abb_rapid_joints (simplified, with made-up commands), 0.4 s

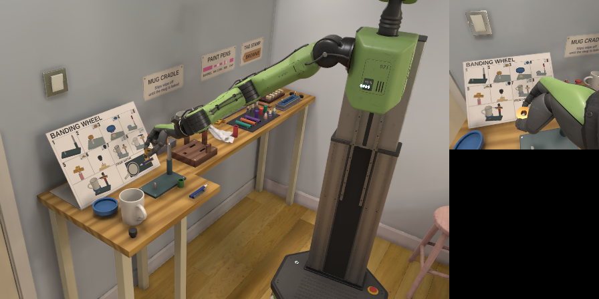R joints 2 54 83 -79 135, 439 -666 178, 50 -38 -78, -53 -85 7, 15, tips 15 26 124, 15 68 125, 7 45 63, -10 43 55. Torso joints 793. Base. Camera 1503 128 892, -80 -37 -47, -45 89 5
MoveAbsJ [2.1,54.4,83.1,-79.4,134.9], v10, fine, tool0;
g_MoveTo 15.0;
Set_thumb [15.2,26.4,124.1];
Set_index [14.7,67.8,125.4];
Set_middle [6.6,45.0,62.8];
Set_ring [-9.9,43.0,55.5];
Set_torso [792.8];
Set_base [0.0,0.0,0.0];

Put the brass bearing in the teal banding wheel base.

MoveAbsJ [2.3,54.7,83.6,-80.1,134.8], v150, fine, tool0;
g_MoveTo 0.0;
Set_thumb [16.2,41.1,120.1];
Set_index [16.9,53.0,121.3];
Set_ring [-9.9,42.6,55.8];
Set_torso [744.9];
